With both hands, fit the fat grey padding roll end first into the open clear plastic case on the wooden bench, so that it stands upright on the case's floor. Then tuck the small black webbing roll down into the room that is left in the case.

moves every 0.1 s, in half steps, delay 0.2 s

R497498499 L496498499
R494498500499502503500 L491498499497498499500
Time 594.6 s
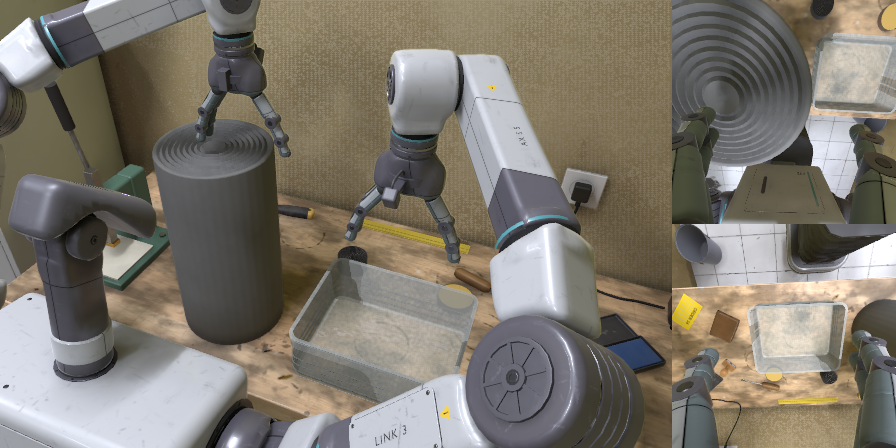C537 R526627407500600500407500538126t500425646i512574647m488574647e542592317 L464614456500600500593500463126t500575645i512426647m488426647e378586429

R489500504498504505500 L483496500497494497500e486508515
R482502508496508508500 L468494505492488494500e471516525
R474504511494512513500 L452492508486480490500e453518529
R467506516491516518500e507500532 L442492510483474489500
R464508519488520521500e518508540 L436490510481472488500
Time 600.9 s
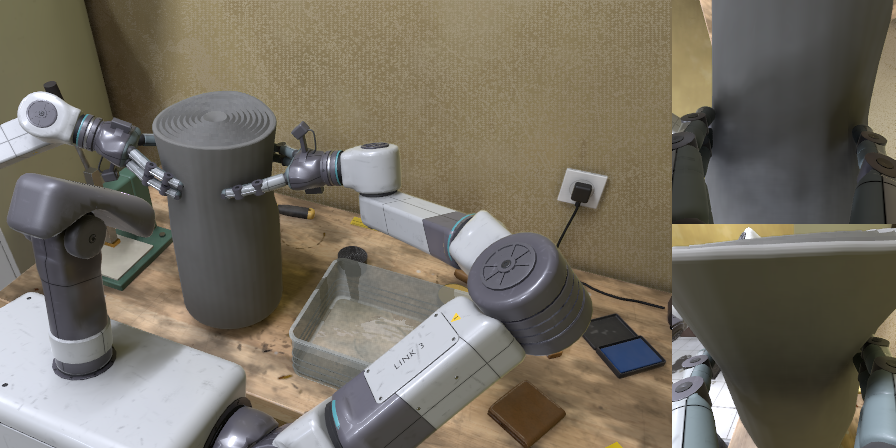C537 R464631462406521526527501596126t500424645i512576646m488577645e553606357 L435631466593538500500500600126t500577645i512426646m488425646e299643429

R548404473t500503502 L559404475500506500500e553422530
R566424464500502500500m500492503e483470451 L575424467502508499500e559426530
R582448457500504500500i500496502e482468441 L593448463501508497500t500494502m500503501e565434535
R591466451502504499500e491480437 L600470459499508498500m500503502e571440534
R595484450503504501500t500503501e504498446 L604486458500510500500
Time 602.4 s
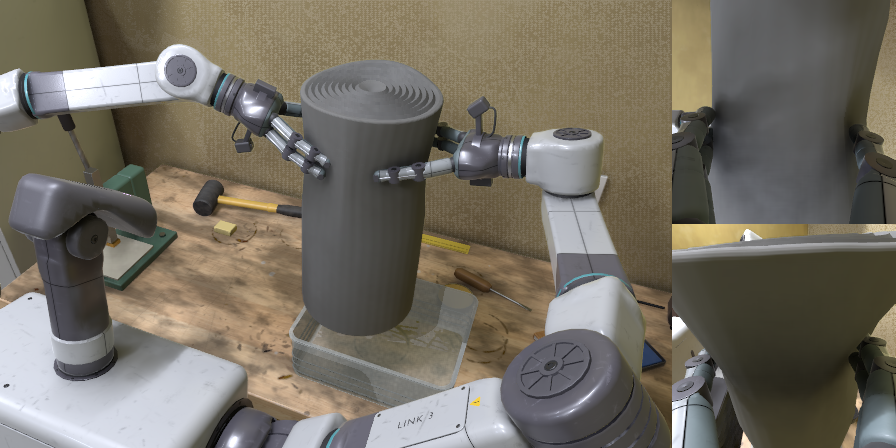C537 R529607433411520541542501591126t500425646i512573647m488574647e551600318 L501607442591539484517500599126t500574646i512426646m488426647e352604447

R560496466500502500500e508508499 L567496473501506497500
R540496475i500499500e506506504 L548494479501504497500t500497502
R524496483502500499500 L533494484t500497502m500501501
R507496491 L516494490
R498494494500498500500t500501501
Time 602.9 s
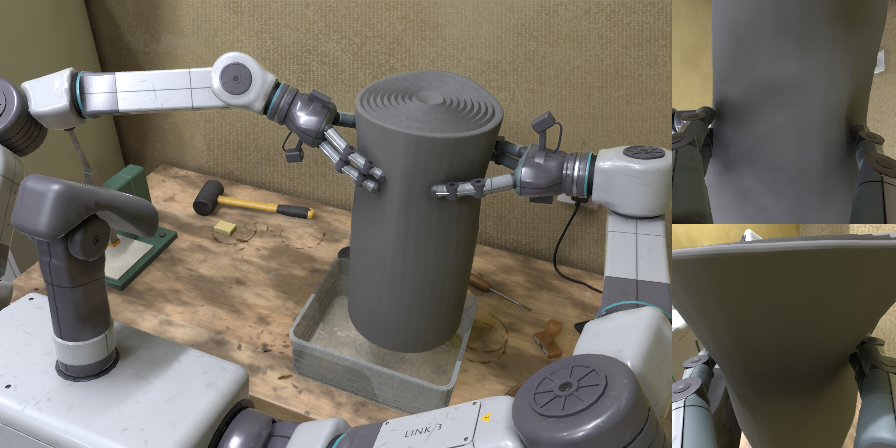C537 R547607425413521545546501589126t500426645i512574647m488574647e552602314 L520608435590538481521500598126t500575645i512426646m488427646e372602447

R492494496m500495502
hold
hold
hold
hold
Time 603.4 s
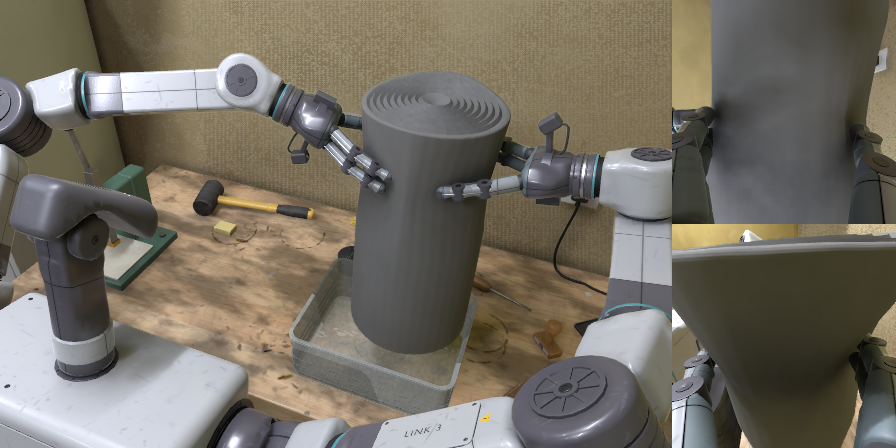C537 R548607425413521545546501589126t500425645i512574647m488574647e552603314 L521608434590538481521500598126t500575646i512426646m488426647e374602447

hold
Lt500497501
hold
hold
hold
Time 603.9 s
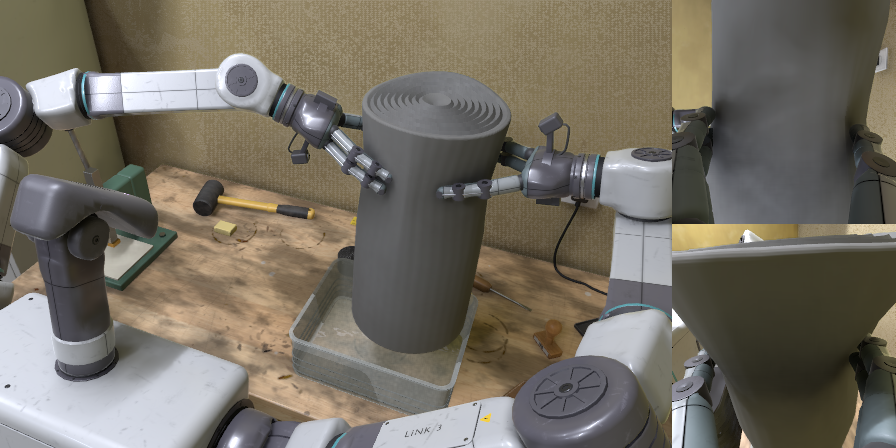C537 R548607425413521545546501589126t500425646i512574647m488574647e552603314 L521608434590538481521500598126t500575646i512426646m488426647e374602447

R490496497
R485504499 L491504499t500496501
R480516498 L485514499
R478534499 L485532501
R483548500e501500504 L489546500t500497501
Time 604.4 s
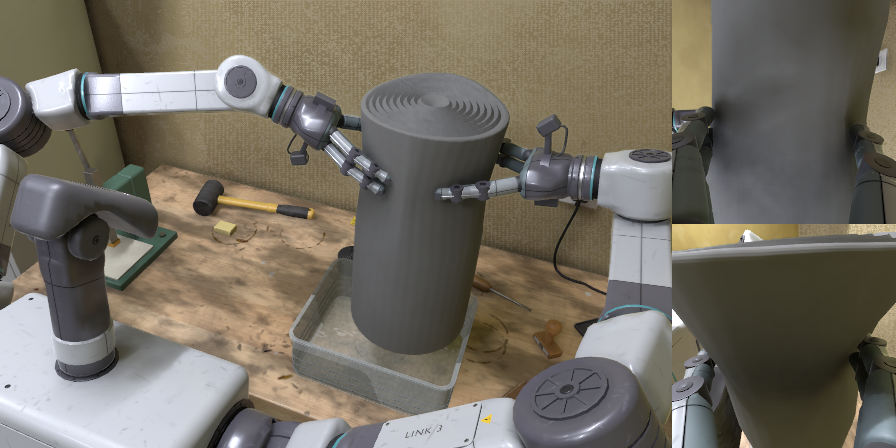C537 R547609425413521545546501589126t500425646i512574647m488574647e552603314 L520609434590538481521500598126t500575645i512426646m488426647e373602447

R490560497e497492510 L495560498500504500500
R495562498e503500509 L501562497
R497566497 L503566497
R498568494 L504568494
R498564494 L502564495
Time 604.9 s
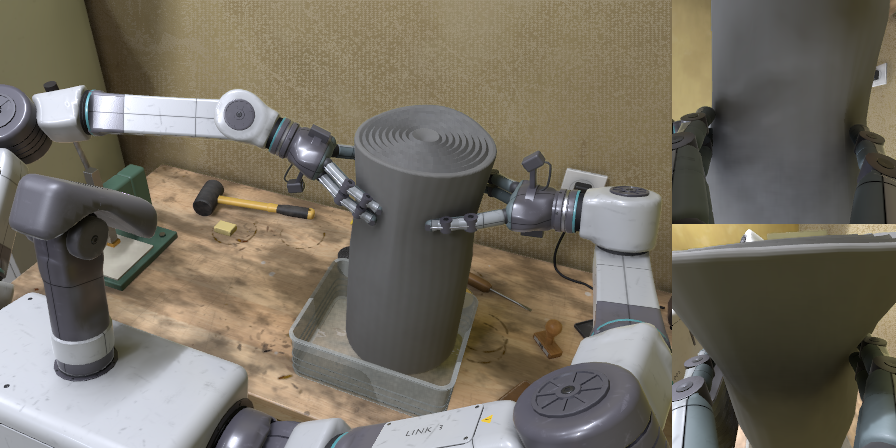C537 R546623425413521545546501589126t500425646i512574647m488574647e552603313 L519624435590538480522500598126t500575645i512426646m488426647e371608452

R494556496 L501556496
R492546496 L499546496
R492536496 L499536498
R492532496 L499530498t500498501
R492524496 L499522498
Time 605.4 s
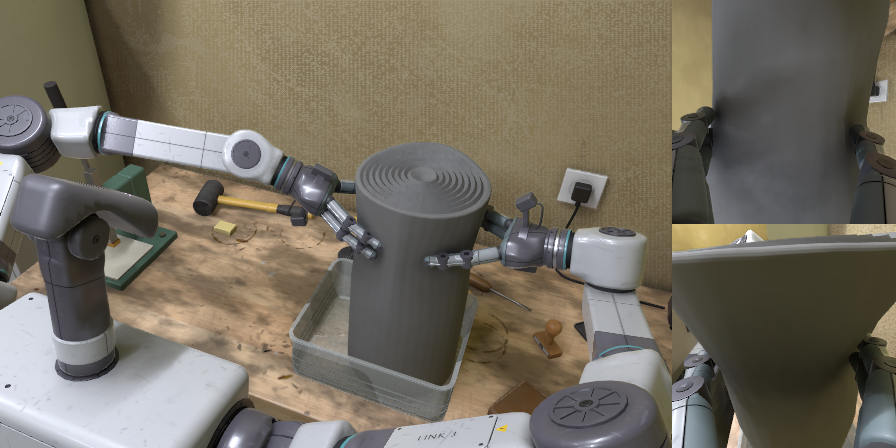C537 R547639425413521545546501589126t500425646i512574647m488574647e556608312 L520639434590538480522500598126t500575645i512426646m488426647e372614456

R493512498 L499512496
R493502498 Lt500497502
hold
hold
R506498492 L484498503t500496502
R524498483 L465498508
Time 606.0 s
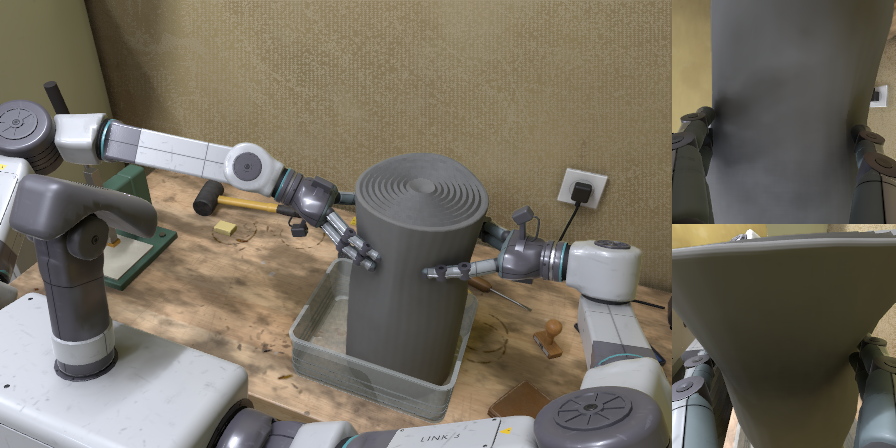C537 R547644424413521545546501589126t500425646i512574647m488574647e558610313 L520644434590538480522500598126t500576645i512426646m488426647e372617457

R545496472 L441498518
R565496461t500501500m500497501 L421500529501500502500m500501500
R574498457t500499500i500501500m500503499 L415506549503500509500t500501499m500499500
R574498457 L422512567504502518500t500500498i500503500m500501499
R558498467m500504499 L449520585505502521500t500494498i500509500m500507499
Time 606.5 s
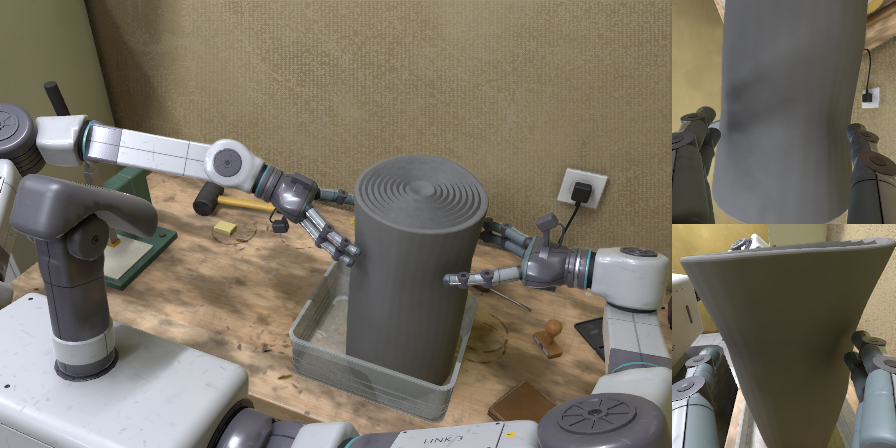C537 R556644419413521545546500589126t500426646i512573647m488569648e559612312 L509644438590538480522500598126t500573647i512426646m488428647e361619458

R539498478m500502499 L481530598506502523500t500490499i500512500m500511500
R519498489 L503540601506502523500t500489500i500511500m500511500
L515548597505502521500t500491500i500510500m500510500
R495494498 L516556590505500521500t500493500i500504500m500504500
Rm500501500 L514562582505500521500i500504500m500504500e564508507
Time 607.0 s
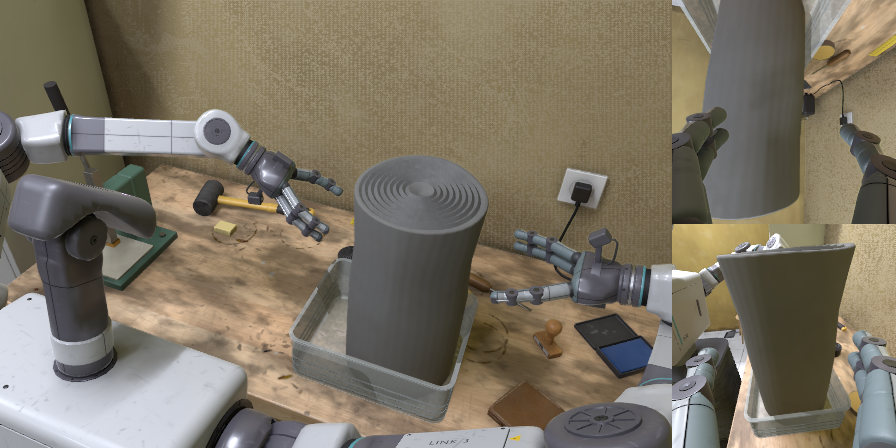C537 R571644412413520544545501589126t500425646i512575647m488573647e561615313 L499652461581555480524499597109t500564646i512438647m488437647e357622459

L514568576505500521500t500500501i500505500m500505500
L515574573507500521500t500504500i500501500m500501500
L514580571508500523500t500501500
L513584568508500523500t500490500i500507500m500507500
L513586561505500521500t500498500i500499500m500500499
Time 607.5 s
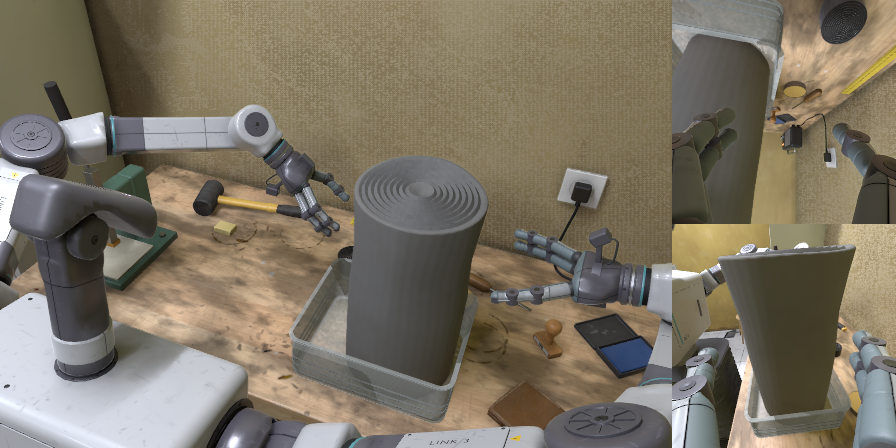C537 R570644412413520544545501589126t500425646i512575647m488574647e561615313 L504673485567572483525500597098t500559646i512445647m488445647e377627461

L513586557505500521500t500494500i500504500m500504500
L515586548507500519500t500503499i500496500m500496500
L514576535506500517500
L510560522505500513500
L507538508503500509500
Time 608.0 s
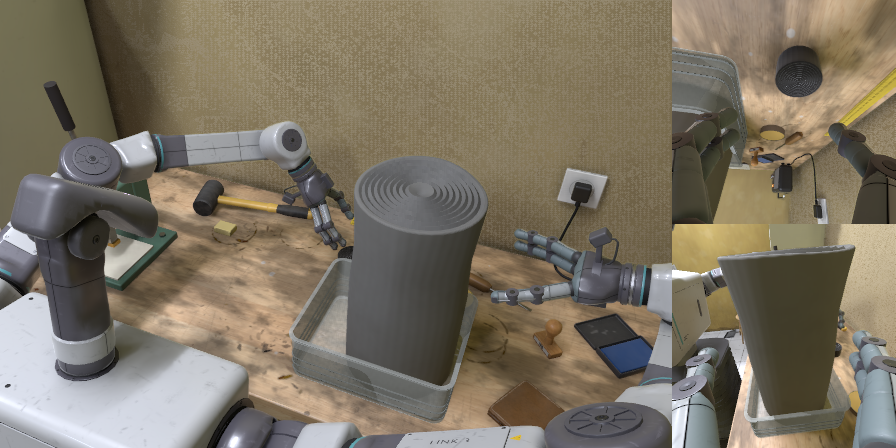C537 R570644412413521544545501589126t500425646i512575647m488574647e561615313 L508694500553584486526500597090t500554646i512447647m488447647e394637461

L503518501
L497502499
hold
hold
hold
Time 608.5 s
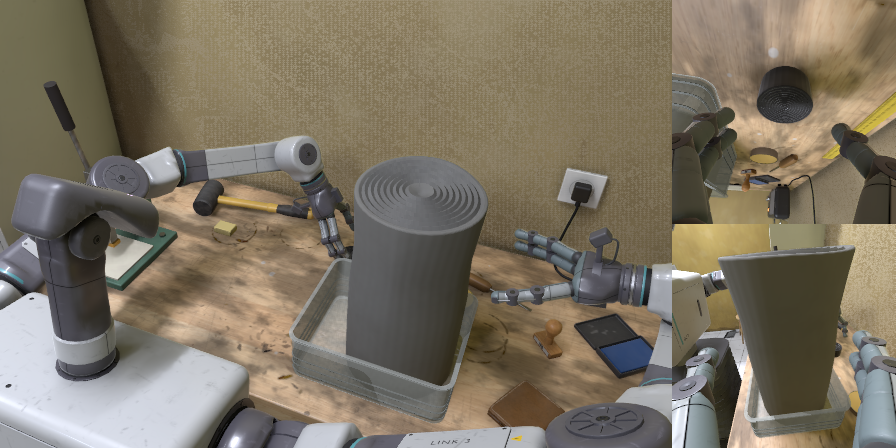C537 R570644412413520544545501589126t500425646i512575647m488574647e561615313 L510704503547588487526500596095t500557645i512444647m488444647e402643459

hold
R496496499 L495498498
R494496500 L493496498
hold
hold
L497498497
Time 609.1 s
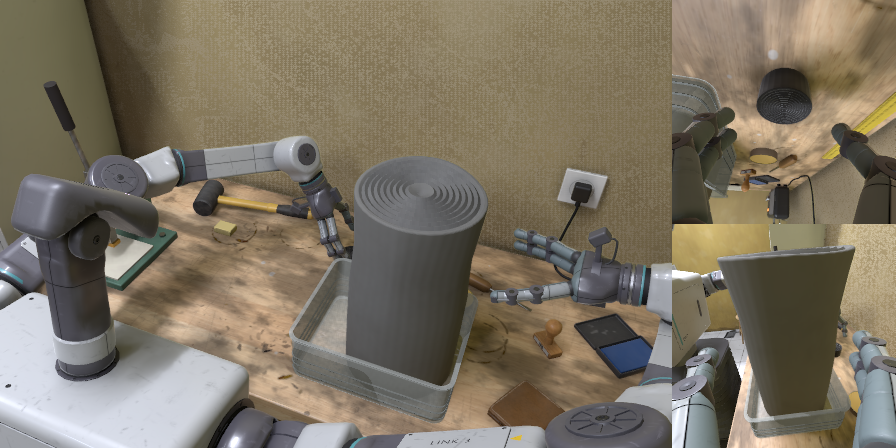C537 R570644412413520544545501589126t500425646i512575647m488574647e561615313 L509704503547588487526500597095t500557645i512444647m488444647e402643459

hold
L499504496t500497500
L500512494t500493500i500502500m500503500
L504526492t500496500i500501500m500502500
L506540494t500498500i500504500m500504500
L508544493502498499500t500499500i500504500m500504500
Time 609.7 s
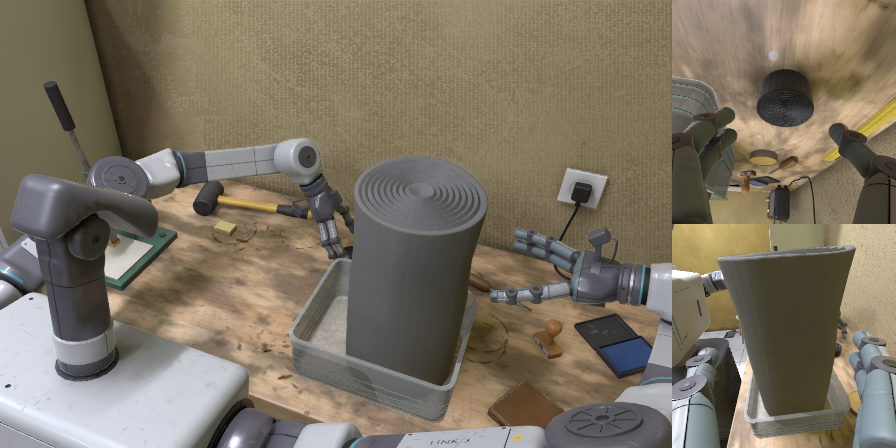C537 R570644412413520544545501589126t500425646i512575647m488574647e561615313 L510706503547588487526500597090t500552645i512445647m488445647e402644459

L507538495i500504500
L505530496t500494500i500508500m500508500
L503524497t500491500i500511500m500512500
L501516496t500491500i500511500m500512500
Lt500493500i500512500m500512500
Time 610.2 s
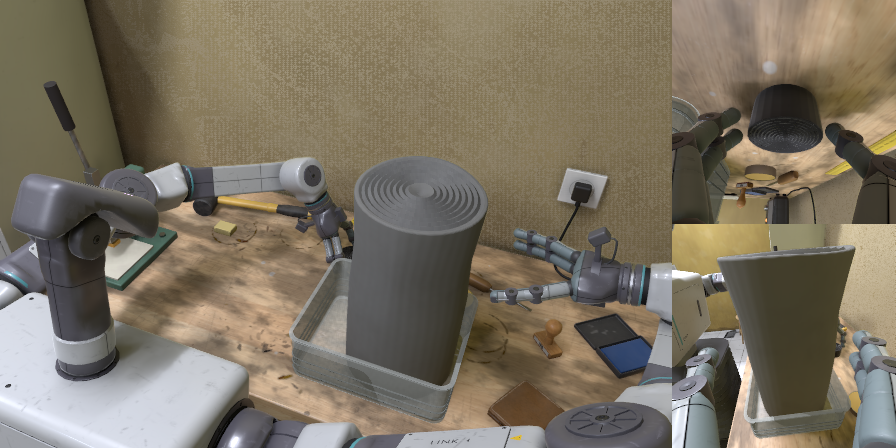C537 R570644412413520544545501589126t500425646i512575647m488574647e561615313 L512717502547588488525500597080t500549645i512452647m488452647e405650459

Lt500495500i500512500m500512500
Lt500495500i500512500m500512500
Lt500490500i500512500m500511500
Lt500488500i500506500m500506500
Lt500488500i500506500m500505500
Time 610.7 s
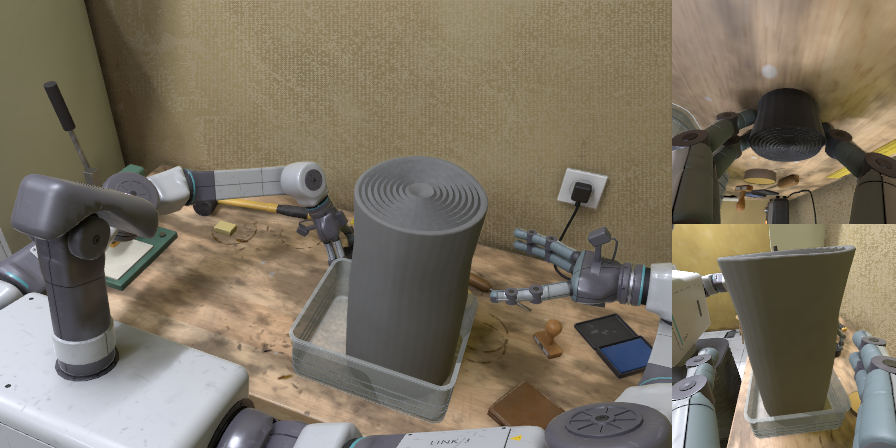C537 R570644412413520544545501589126t500425646i512575647m488574647e561615313 L513719502547588488525500597054t500540645i512468647m488469647e405651458

Lt500498499i500504499m500503499
Lt500495498i500508498m500508498
Lt500491498i500511498m500511498
Lt500489498i500511498m500510498
L497494497m500508498
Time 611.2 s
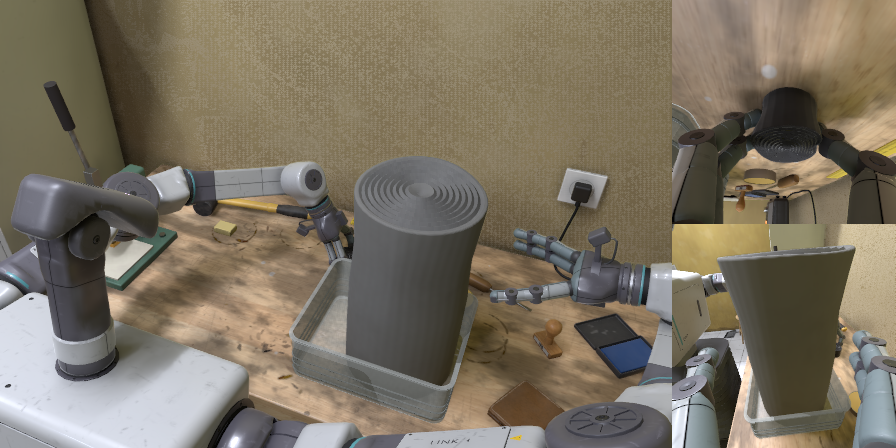C537 R570644412413520544545501589126t500425646i512575647m488574647e561615313 L513719502547588488525500597040t500532645i512475647m488475646e405651458

L497482497t500492498i500508498m500508498
L495466498t500492498
L488444496501502504500i500507498
L482424489503504508500m500506499
L473406484504506511500t500492499m500506499
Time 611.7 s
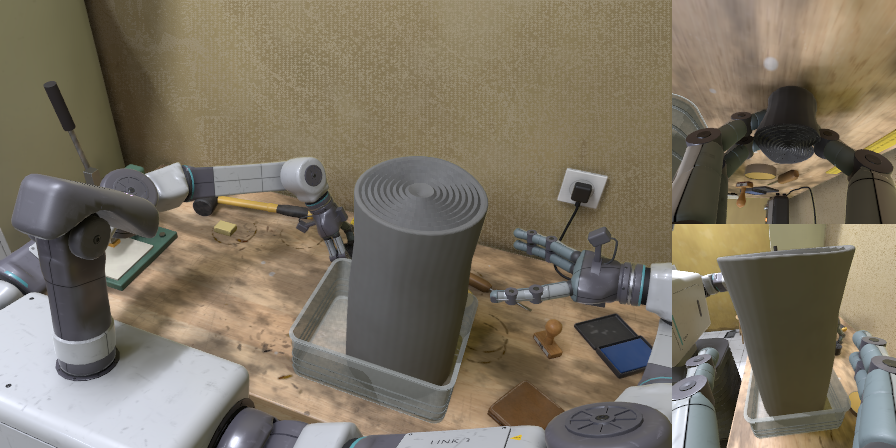C537 R570644413413520544545501589126t500425646i512575647m488574647e561615313 L513715502547588488525500597028t500527644i512481646m488482645e405650459

L462398477505506515500i500506499
L459400461506506517500t500492498i500507498m500506498e482434491
L461412444506506517500t500492498m500507498e481432488
L474434418504506518500i500507498
L489456400504506518500t500492498i500507498
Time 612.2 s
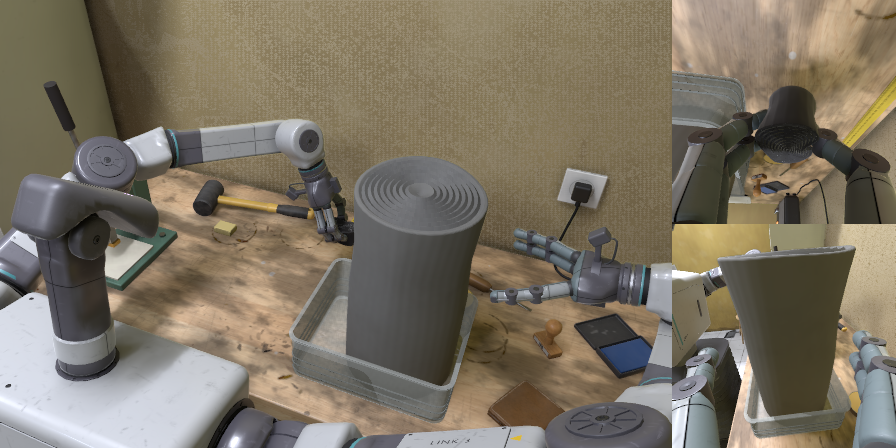C537 R570644412413520544545501589126t500425646i512575647m488574647e561615313 L505691495535593490530499595026t500525645i512482646m488482646e400633457

L503476387504506518500
L509486391506506517500
L510494401505506515500i500507498
L509496416503506514500
L507498440501504510500
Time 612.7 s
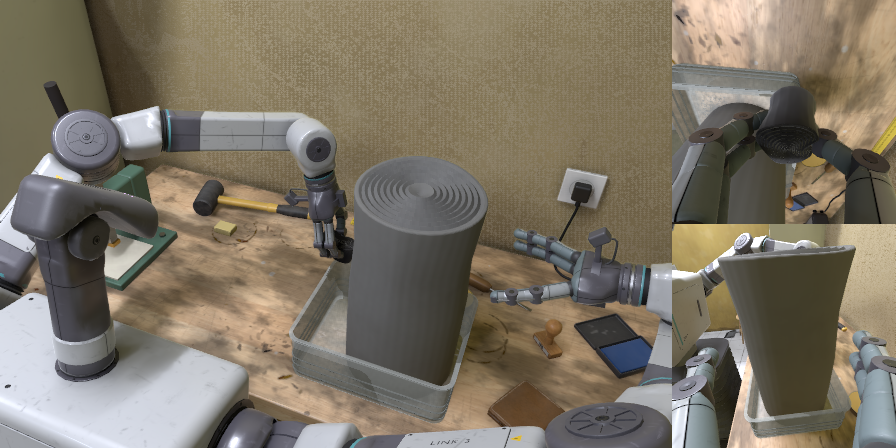C537 R570644412413520544545501589126t500425646i512575647m488574647e561615313 L504683469520598494535499594025t500525645i512482646m488483646e399617451

L503498461502502506500
L499498479
R495496498
hold
L497498499
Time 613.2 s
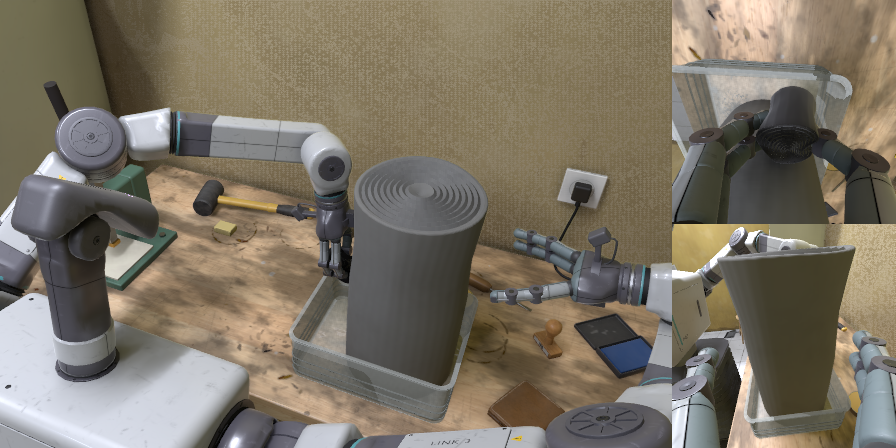C537 R570644412413520544545501589126t500425646i512575647m488574647e561615313 L506684457513599495538499593025t500525645i512483646m488483646e404613446

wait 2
L501508497
L505522496
L507542495
L505558496500502500500e523528505
L501570496e520532508
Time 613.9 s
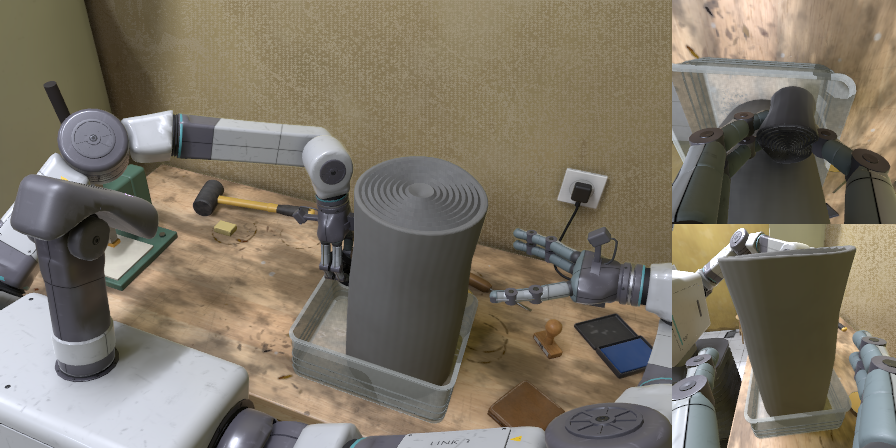C537 R570644412413520544545501589126t500425646i512575647m488574647e561615313 L507686457513599495538500593025t500525645i512483646m488483646e405614446

L497576497e518536511
L497576497e518536509
Re501498510 L497574497
L497558499
L498540501
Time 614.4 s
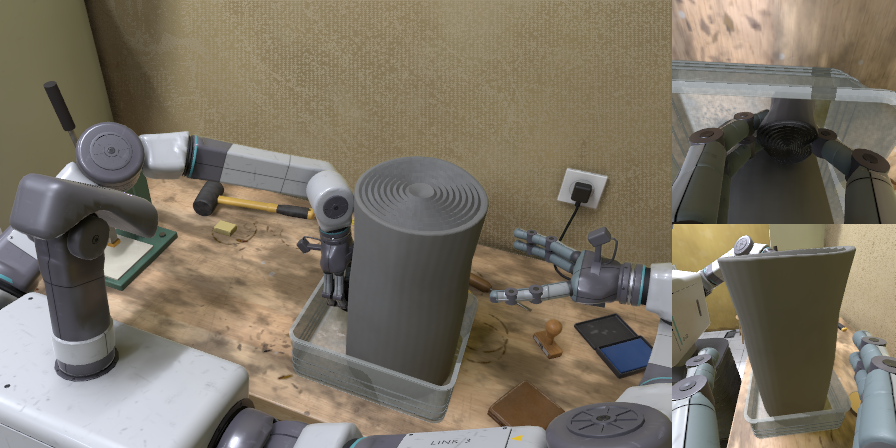C537 R570644412413521544545500589126t500425646i512575647m488574647e561615313 L508705456513599495538500592025t500525645i512483646m488483646e409621448

L495536498t500498499i500499500m500499500
L497526499t500510500i500485501m500484501e505530509
L497512499t500518501i500476501m500475501
Lt500517501i500477500m500476500
Lt500512500
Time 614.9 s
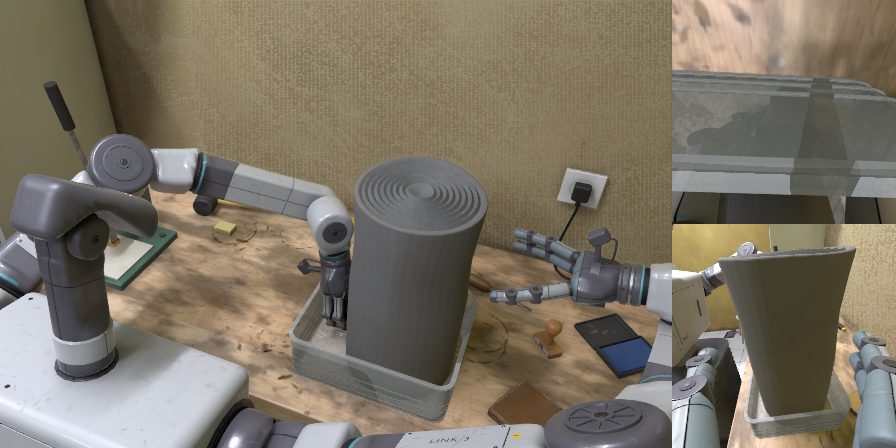C537 R570644412413520544545500589126t500425646i512575647m488574647e560614313 L508718456513599495539500592032t500528645i512478647m488479646e411627450

Lt500505500i500494500m500494500
L496494499t500501500i500499500m500499500
L496480499
L496462499
L496434499
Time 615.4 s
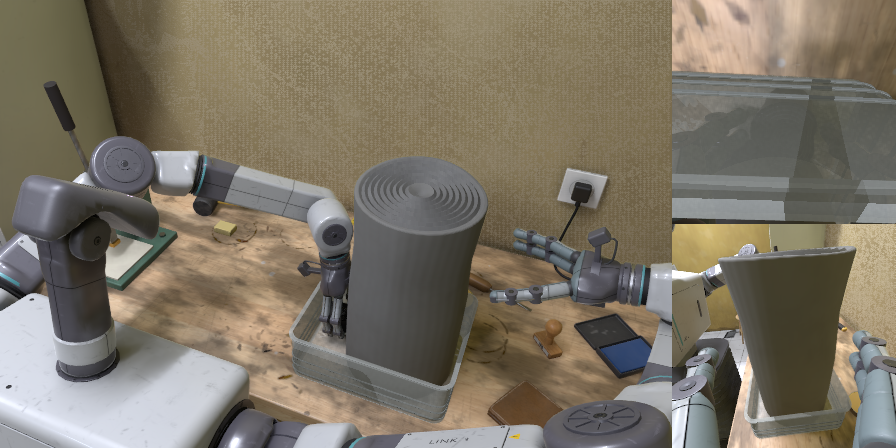C537 R570644412413520544545501589126t500425646i512575647m488574647e560614313 L507718456513599495538500592071t500545646i512457647m488457647e410628450

L492412501t500503500i500497500m500497500
L485394505t500509500i500491500m500491500
L475392507t500510500i500490500m500489500
L464398512m500492500
L457412515
